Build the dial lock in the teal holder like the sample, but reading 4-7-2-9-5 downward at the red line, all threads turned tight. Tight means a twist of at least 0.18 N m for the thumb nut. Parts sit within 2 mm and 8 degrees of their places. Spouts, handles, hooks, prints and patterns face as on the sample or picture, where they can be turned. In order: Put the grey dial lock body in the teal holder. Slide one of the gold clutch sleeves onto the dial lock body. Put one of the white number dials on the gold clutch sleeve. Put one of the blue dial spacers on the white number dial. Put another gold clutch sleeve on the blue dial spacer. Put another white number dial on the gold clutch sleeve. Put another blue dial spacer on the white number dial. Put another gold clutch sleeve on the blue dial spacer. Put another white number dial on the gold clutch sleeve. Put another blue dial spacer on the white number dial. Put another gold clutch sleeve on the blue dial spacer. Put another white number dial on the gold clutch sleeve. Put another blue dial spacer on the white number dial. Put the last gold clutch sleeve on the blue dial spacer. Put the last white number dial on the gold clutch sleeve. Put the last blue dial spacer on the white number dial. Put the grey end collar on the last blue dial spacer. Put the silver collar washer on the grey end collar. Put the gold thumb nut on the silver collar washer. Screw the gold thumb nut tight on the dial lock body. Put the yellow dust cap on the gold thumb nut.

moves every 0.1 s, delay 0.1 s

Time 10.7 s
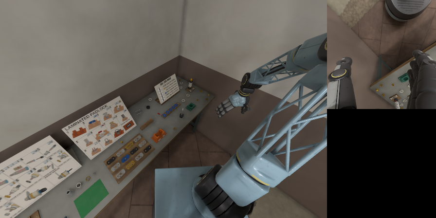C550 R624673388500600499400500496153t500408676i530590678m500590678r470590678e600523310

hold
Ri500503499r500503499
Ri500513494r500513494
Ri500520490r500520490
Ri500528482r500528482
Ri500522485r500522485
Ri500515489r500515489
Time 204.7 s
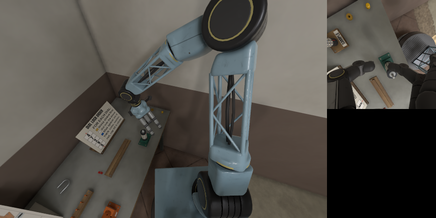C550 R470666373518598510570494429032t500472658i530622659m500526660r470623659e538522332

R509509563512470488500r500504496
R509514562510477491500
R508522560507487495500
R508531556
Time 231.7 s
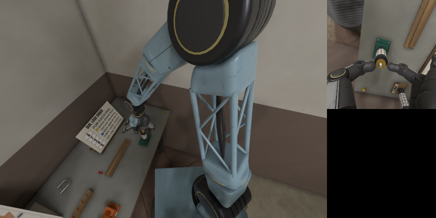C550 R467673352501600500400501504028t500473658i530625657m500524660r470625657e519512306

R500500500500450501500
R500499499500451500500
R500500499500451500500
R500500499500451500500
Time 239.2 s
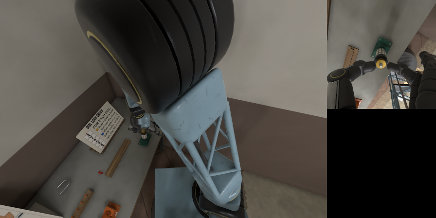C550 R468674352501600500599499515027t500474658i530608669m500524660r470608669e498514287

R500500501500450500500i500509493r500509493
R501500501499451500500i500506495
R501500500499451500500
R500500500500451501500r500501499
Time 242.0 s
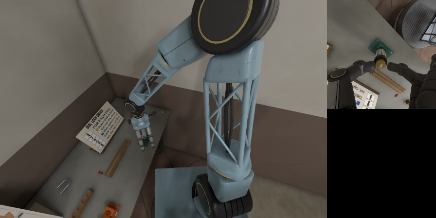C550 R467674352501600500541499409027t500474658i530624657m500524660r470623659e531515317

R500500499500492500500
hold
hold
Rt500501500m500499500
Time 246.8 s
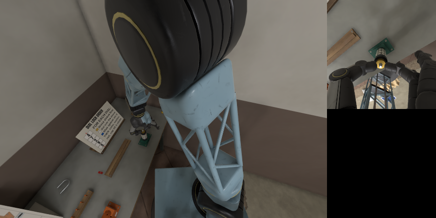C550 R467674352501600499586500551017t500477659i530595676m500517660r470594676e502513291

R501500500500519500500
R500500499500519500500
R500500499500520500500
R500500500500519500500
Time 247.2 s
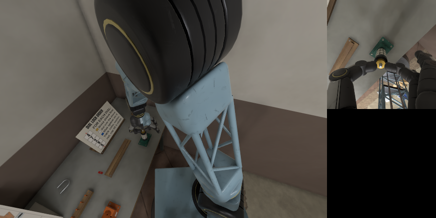C550 R467674352500600499597500525017t500477659i530595676m500517660r470594676e500514289

R500500500500519500500
R500500500500519500500
R500500500500520500500e491502492
R500500499500520500500
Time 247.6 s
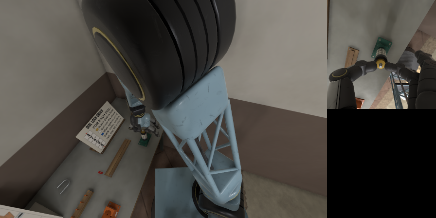C550 R468674352500600499600500498017t500477659i530595676m500517660r470594676e498514287

R500500499500518500500
R500500500500514500500
R500500500500494500500
R500500500
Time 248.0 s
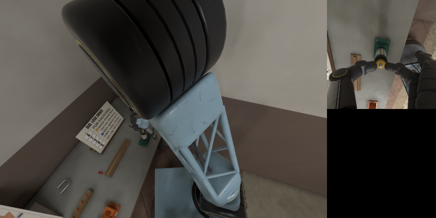C550 R467674352500600499597500477017t500477658i530595676m500518660r470594676e495515285

hold
hold
hold
hold
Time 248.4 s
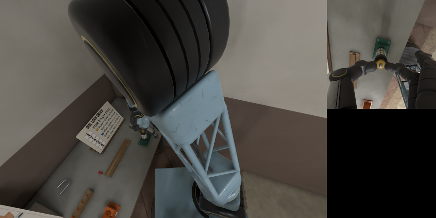C550 R468674352500600499599500486017t500477658i530595676m500517660r470594676e496515286

R500500500500503500500
R500500500500507500500
R500500500500508500500
R500500500500507500500
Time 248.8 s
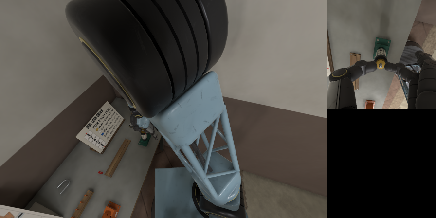C550 R468674352500600499598500480017t500477658i530595676m500518660r470594676e496515285

R500500500500505500500
hold
hold
hold
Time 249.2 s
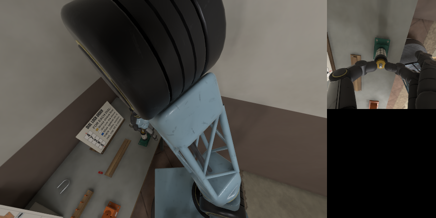C550 R468674352500600499597500475017t500477658i530595676m500518660r470594676e495515285

R500500500500497500500
R500500500500493500500
R500500500500492500500
R500500500500493500500
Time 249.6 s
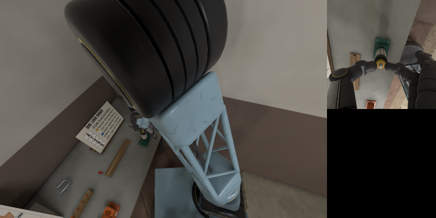C550 R468674352500600499598500482017t500477658i530595676m500517660r470594676e496515285

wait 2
Rt500510495m500486493
Rt500503498m500495498
Rt500499500m500500501
Rm500501500
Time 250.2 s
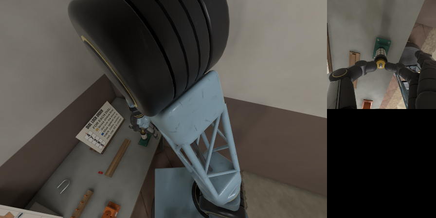C550 R468674352500600499599500486017t500477658i530595676m500517661r470594676e496515285

Rt500499500
Rt500498500m500502500
Rt500496500i500502499m500505500r500502499
Rt500495500i500511494m500508500r500511495
Rt500497500i500517491m500506500r500517491
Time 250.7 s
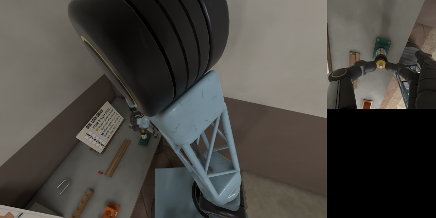C550 R467674352500600499599500486021t500475658i530595676m500519661r470595676e496515285

Ri500517490m500503500r500521488
Ri500515490r500518488
Rt500501500i500514490r500513490
Rt500501500r500508493
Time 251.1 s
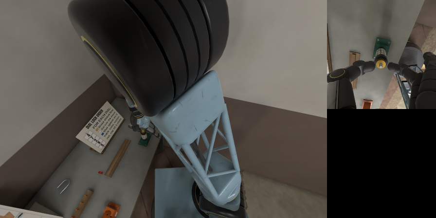C550 R467674352500600499599500486030t500472658i530613666m500525661r470616664e496515285

Ri500507494
hold
Ri500502498r500502499
Ri500505496
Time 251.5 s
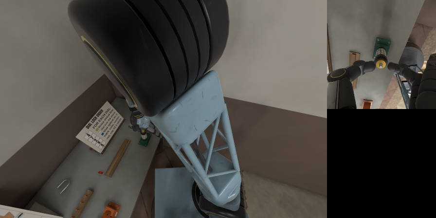C550 R467674352500600499599500486029t500473658i530622660m500525661r470624658e496515285

R501498500500499500500t500498500m500501500
R501489501500497500500i500503497
R502480503500493500500
R505480511499480500500
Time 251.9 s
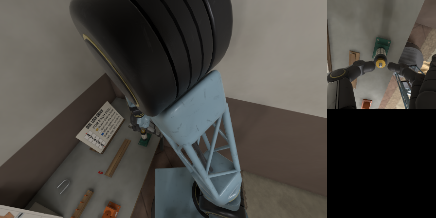C550 R468672352500600499599499488030t500472658i530625656m500525661r470625657e498514285

R509485520498466499500
R512493526497457498500
R512496525498455498500
R512499523498454497500
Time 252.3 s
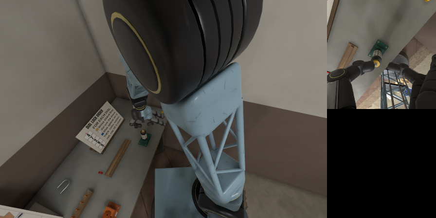C550 R471666359502600497595499530032t500471658i530625657m500526661r470625657e503512289

R511499522499453497500
R510500521499452497500
R510500521500451497500
R511500522500451497500
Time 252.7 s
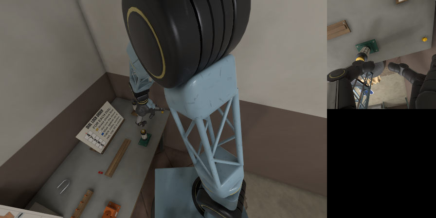C550 R476666368508600498555497583032t500471658i530625657m500526661r470625657e505513296

R511500522501451497500e507500509
R511500521502452498500e508499507
R510501519502453498500e511499507
R511502520502454498500
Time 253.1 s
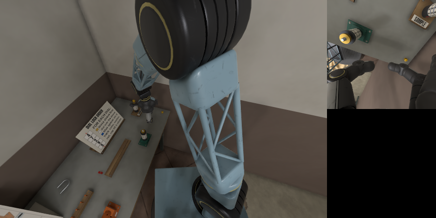C550 R480666377511599505488496599032t500471658i530625657m500526661r470625657e508514301

R512503521503456498500
R511503521503458499500
R512504522503461499500
R514506526502466500500
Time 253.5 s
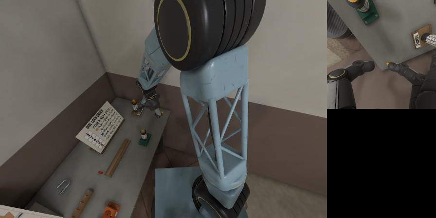C550 R485667386507599514431494572032t500471658i530625657m500526661r470625657e514513305

R515509528502471500500
R517514533502478501500
R519523539501488501500
R520534542
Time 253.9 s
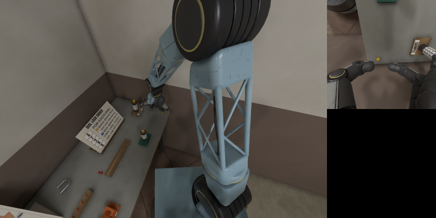C550 R491671397500598518407493536032t500471658i530625657m500526661r470625657e521515315

R517545537
R513547526
R508543514
R504534506
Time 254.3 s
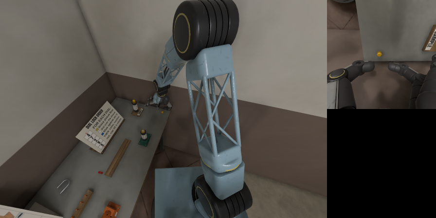C550 R498687412499598517406493533032t500471658i530625657m500526661r470625657e522526334

R501524501
R500514500
R500506500
hold
